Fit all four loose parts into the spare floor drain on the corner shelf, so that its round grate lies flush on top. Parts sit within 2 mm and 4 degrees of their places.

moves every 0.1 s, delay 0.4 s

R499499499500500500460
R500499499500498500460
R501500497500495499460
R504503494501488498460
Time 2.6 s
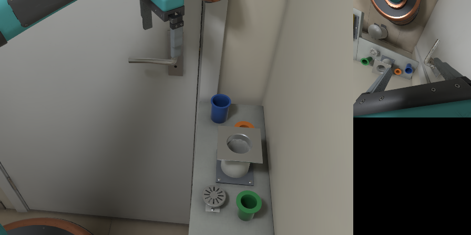C547 R492613412500600500446500584110

R507505490501480496460
R511508487501471495465
R515510485500464494500
R517512485500459493500
R518512485499456492500
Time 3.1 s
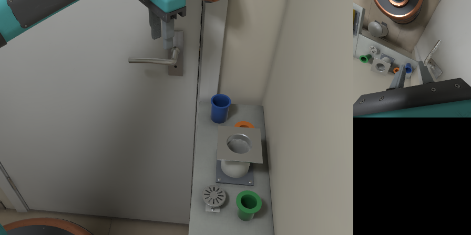C547 R492614412501600500440500580024

R518512485498456491500
R518512487497456491500
R518513488496456491500
R519513490496456490500
R519513491495456490500
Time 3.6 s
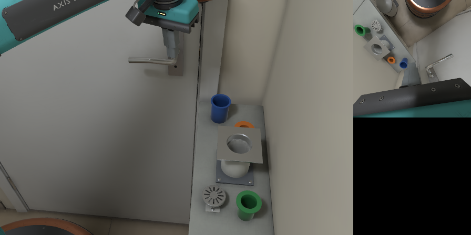C547 R499619406509600503408507539000

R519512492494456490500
R519512494493456490500
R519512495492456489500
R519512497491457489500
R519512498490457488500
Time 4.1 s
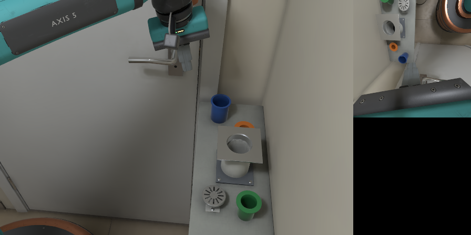C547 R507624402519598507404520479000

R519513500489458488500
R519512501488458488500
R519512503488458488500
R520512504487458488500
R520512505486460488500
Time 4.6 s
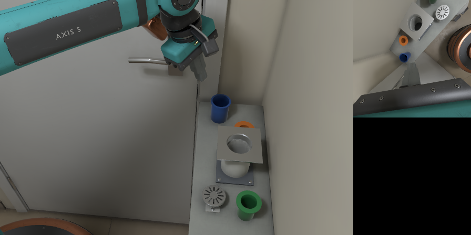C547 R515630401529595510438526426000

R519512506486461488500
R517511506487466489500
R515509506489471490500
R511506505491478492500
R507504504493485494500
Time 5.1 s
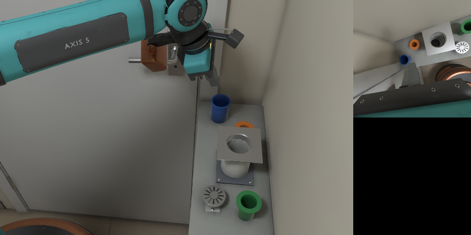C547 R523635402538592513494516402000

R504502502496491496500
hold
hold
hold
hold
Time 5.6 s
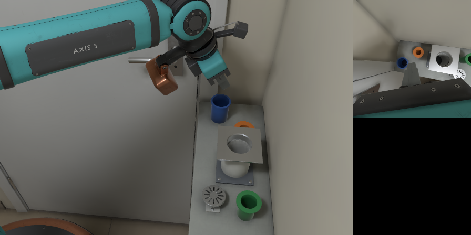C547 R528639405544589515530501404000

hold
hold
R498498499
R498497499
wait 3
R499500500
R499504503500500501500
R499511507499500502500
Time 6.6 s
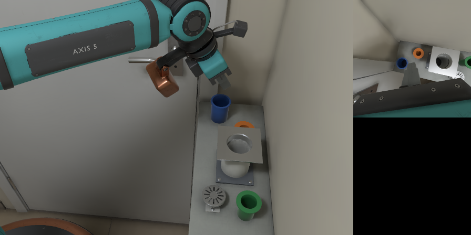C547 R529638405545588515532500405000

R500523515499501504500
R501534522498502506500
R501541527498502507500
R501544528498502508500
R500540525498501507500
R500534521498501506500
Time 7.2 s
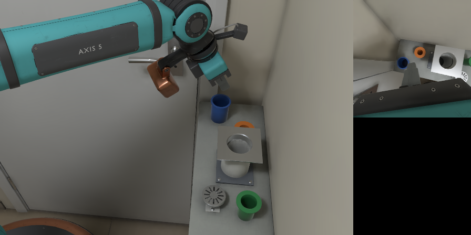C547 R529643408542590514531500405000

R500525514
R499517509
R499508504500500501500
R499503501
hold
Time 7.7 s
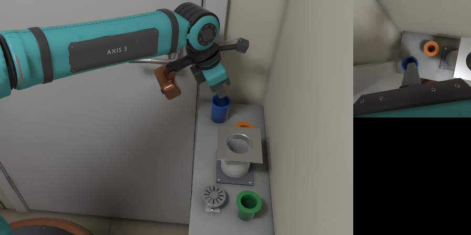C547 R529659418534594510529500404000

hold
hold
R500501500
R500504500
R500508500
R500510500
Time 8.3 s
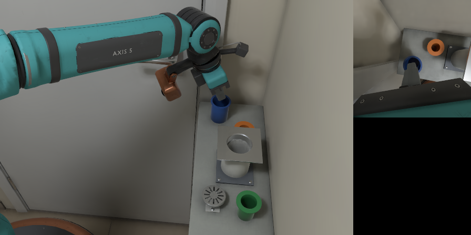C547 R529663419533594510529500404000

R500509499
R499508499
R499505499
R499503499500500500522
hold
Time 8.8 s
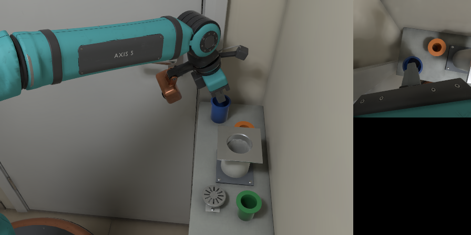C547 R530666420533594510529500404000

R499498500
hold
hold
hold
R500499499
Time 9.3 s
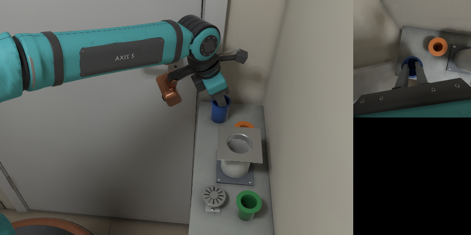C547 R530668420533594510529500404018

hold
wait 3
R499492500
R499484499
R499469499
R499456497
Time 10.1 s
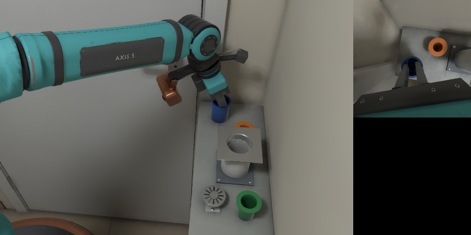C547 R530667420533594510529500404018

R500445491500501500500
R502442481500502500500
R504450466500504500500
R506461452500505500500
R508476440500506500500
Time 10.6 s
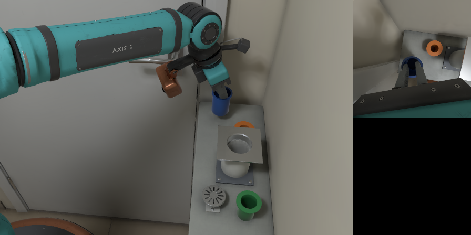C547 R530658419532594510529500404018

R509487434500506500500
R509495434500506499500
R508498438500506499500
R507500447499505499500
R506500457499505500500
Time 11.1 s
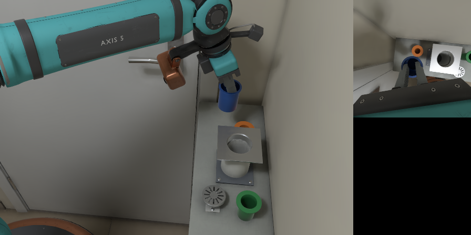C547 R532641403532594508523500403018

R504502470
R502503481
hold
hold
hold
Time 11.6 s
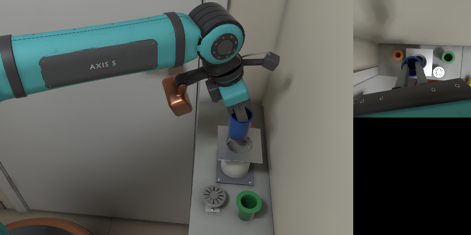C547 R536641381533594506516500401018

R499499499
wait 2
R499503499501500499500
R499508499
R499513500
R499517500500500499500
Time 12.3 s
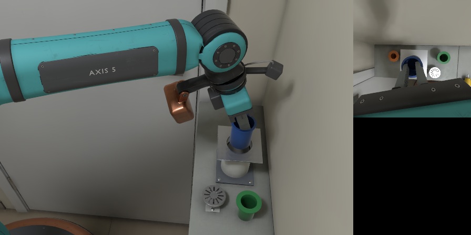C547 R536642378533594505515500401018

R499518500
R498519500
R499521500
R499526500
R499526499
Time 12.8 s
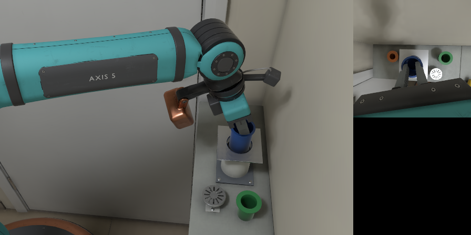C547 R536647378534594506515500401018

R499523499
R499520499
R499518500
R499515500
R499510500
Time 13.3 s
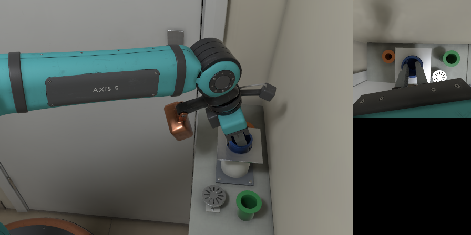C547 R536656378535594505515500401018

hold
R498502500
hold
hold
hold
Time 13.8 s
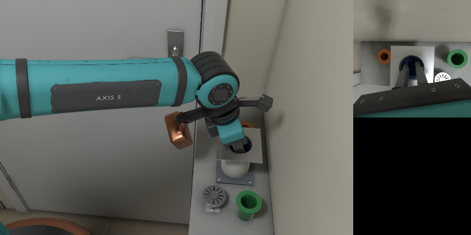C547 R536663378535594506515500401018

R499499499500500500491
R499499499500500500491
R499499499500500500491
hold
hold
hold
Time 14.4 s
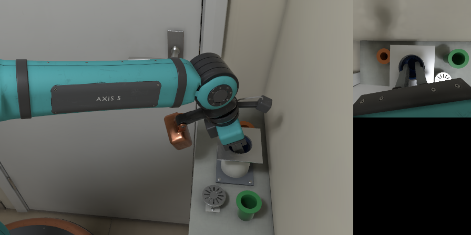C547 R536664378535594505515500401009

R499498500
R499493500
R499488500
R499479500
R500474498500501500500
R501475490500502500500
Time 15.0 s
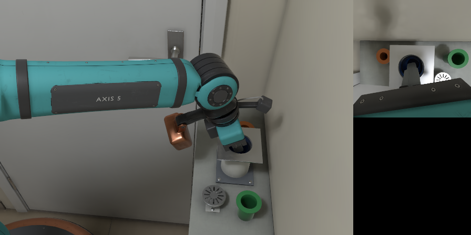C547 R536663377534594505515500401000

R501480480500504500500
R502486464500507499500
R503491452500509499500
R504497443500511498500
R504503440500512498500
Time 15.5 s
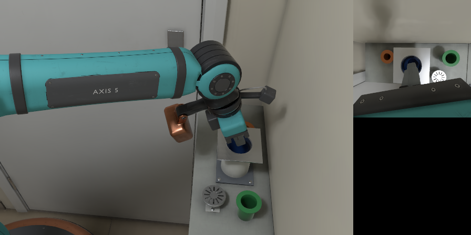C547 R536656376534594505514500401000

R503512446500511498500
R503520455499509499500
R502526470499506499500
R501526482
R499521491
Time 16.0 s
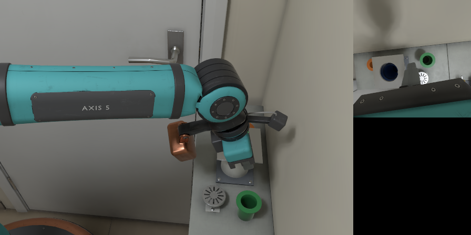C547 R538654356536593501501501400000

R499515496
hold
hold
hold
hold
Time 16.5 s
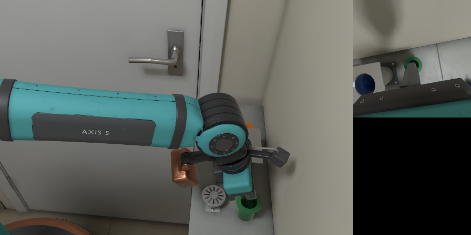C547 R539663346537593498494500400000

R498501501
R498504501
R498508501
R499510500
R499511500
R499509500
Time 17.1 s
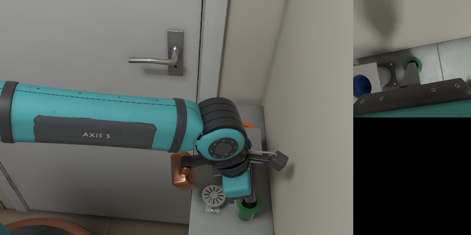C547 R539665346537593498494500400000

R499506500
R499502500500500500511
hold
R499498500
hold
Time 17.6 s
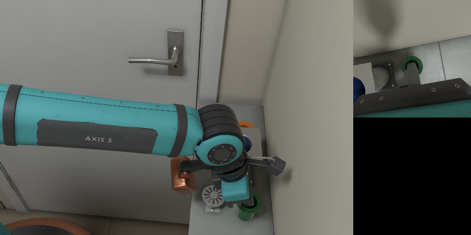C547 R539670346537593498494500400000

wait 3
R499493500
R499486500
R499473500
R498462500
R498450503
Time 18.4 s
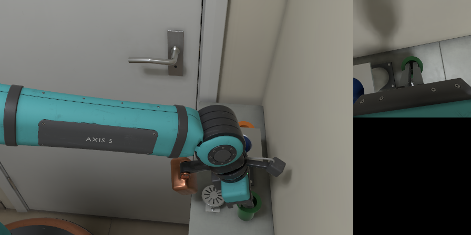C547 R539670346537593498494500400007

R498442508
R498443519
R497451531
R495465544
R494478553
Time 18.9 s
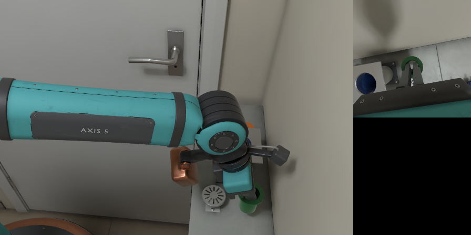C547 R539660346537593498494500400007

R494490556
R494497553
R495503545
R495506535
R497508523
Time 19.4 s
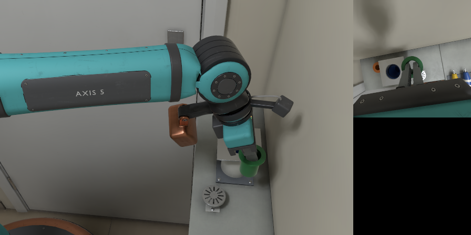C547 R538642359537593497494500400007

R498508513
R499506505
hold
hold
hold
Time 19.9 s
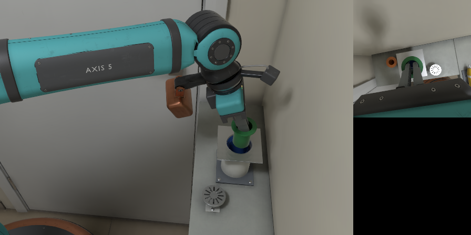C547 R536643376537593497494499400007

hold
R499503499
R499508499
R499513499
R499515500
R499518500
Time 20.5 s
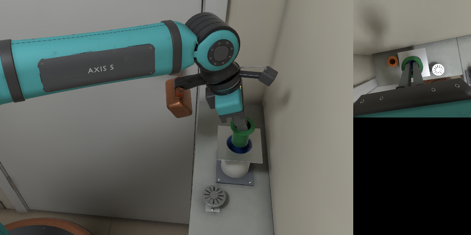C547 R536645378537593498494500400007

R499521500
R499524500
R499524499
R499522499
R499519499
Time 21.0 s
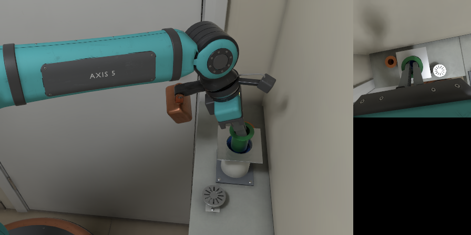C547 R536650378537593498494500400007

R499515500
R499511500
hold
hold
hold
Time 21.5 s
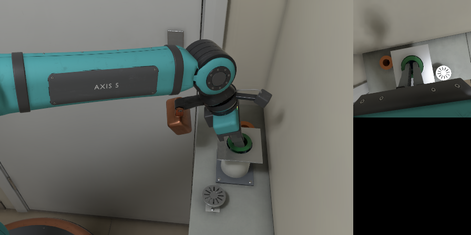C547 R536659378537593498494500400007

hold
R499499500500500500495
hold
hold
hold
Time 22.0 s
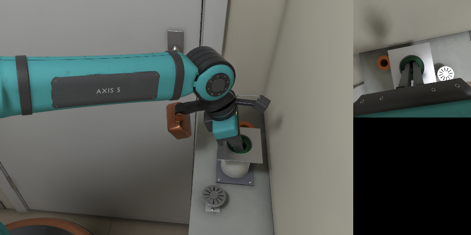C547 R536662378537593498494500400007

R499498500
R499493500
R498488500
R497481500
R496477501500501499500
R496477509500504500500
R497482518500508500540
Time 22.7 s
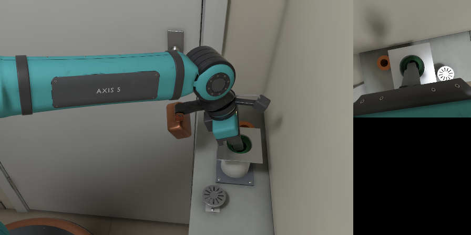C547 R536662378537593498494500400000

R503489532500513501540
R509493543500518500540
R513497550500521500532
R516500551500522499500
R516507545500520499500
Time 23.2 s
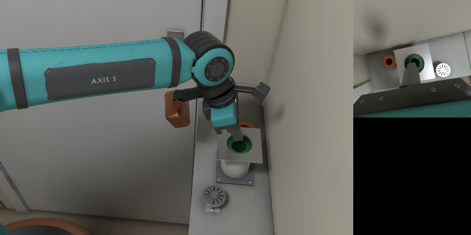C547 R535654380537593496491500400008

R515516535500517499500
R512528520501512499500
R510536507501507499500
R507537498
R505533494500501500500
